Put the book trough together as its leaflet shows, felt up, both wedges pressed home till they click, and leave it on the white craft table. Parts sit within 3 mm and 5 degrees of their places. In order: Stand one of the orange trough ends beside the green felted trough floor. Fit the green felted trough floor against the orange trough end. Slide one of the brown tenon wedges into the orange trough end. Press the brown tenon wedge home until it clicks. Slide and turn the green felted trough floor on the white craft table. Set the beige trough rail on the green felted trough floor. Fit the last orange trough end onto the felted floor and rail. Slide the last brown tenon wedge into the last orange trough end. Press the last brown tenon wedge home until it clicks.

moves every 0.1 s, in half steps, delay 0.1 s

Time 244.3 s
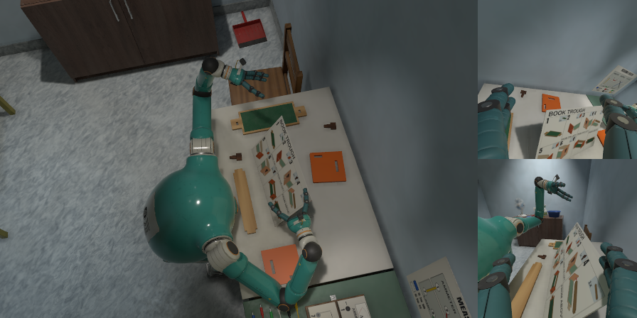C565 R534883380470514594595495531126t500425646i512574647m488574647e528936291 L512852496592530475488460409126t500575645i512426647m488426647e439905527

hold
R500494500 L498494500
R498480500e501484506 L496480499e508484500
R498462500500500498500e498468510 L496462499500500498500e510470500
R498450500e498454510 L498450500e506456499
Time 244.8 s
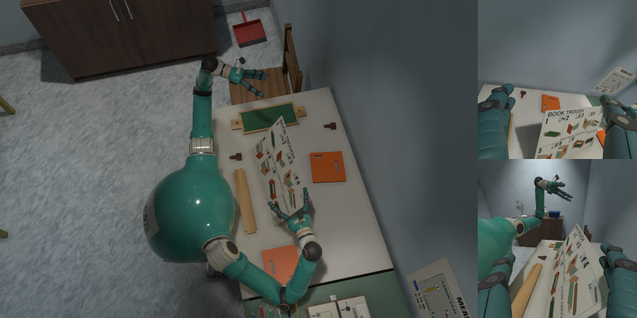C565 R534878380470514594595494531126t500425646i512574647m488574647e528932292 L511847496592529475488460409126t500575645i512426647m488426647e440901527

R498448500e498452508 L498448500e504452499
R498448500e497450505 L498448500e500450498
R500454500500500498500e493452505 L498454500500500498500e496456497
R500458500e489456504 L500458500e495460497
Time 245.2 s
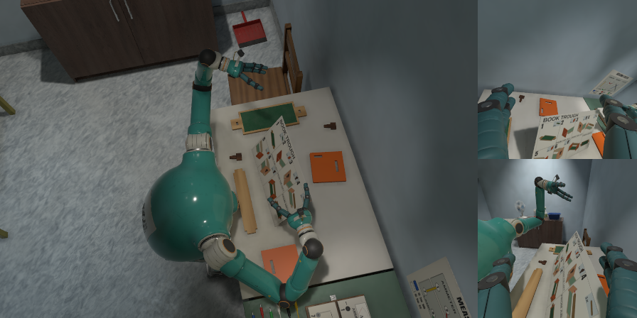C565 R534868380470515594595494531126t500425646i512574647m488574647e528924293 L511836496592529475487460409126t500575645i512426647m488426647e441892527

R500464500500500500500e485460503 L500464500500500500500e495462497
R502472500500500502500e481464504 L504470501500500502500e493466496
R504488501499500504500e477476504 L508488502e493480496
R504502501 L508502502500500502500e496496497
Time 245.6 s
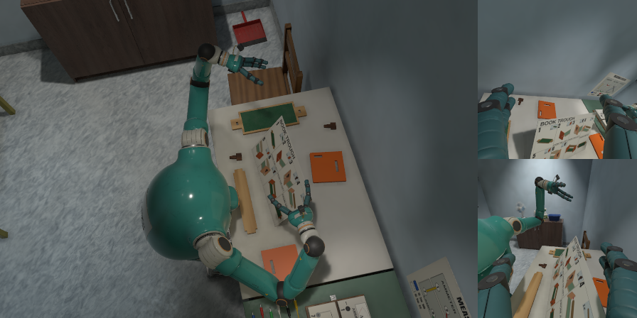C565 R534861380470514594595494531126t500425646i512574647m488574647e525915294 L511829496592529475487460409126t500575645i512426647m488426647e440884526

L504506501500500502500e504500499
R502500500 Le502500500
hold
hold
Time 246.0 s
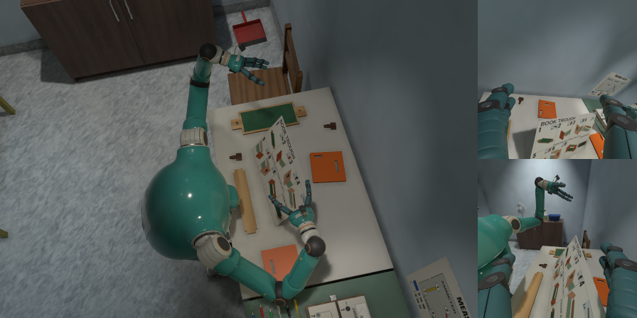C565 R535862380470514594595495531126t500425646i512574647m488574647e523914294 L512830496592530474488460409126t500575645i512426647m488426647e439883526

Lt500501499i500499499m500499499
Lt500508495i500492496m500492496
Lt500517489i500482490m500482490
Lt500523483i500476485m500476485
Lt500520485i500479486m500479486
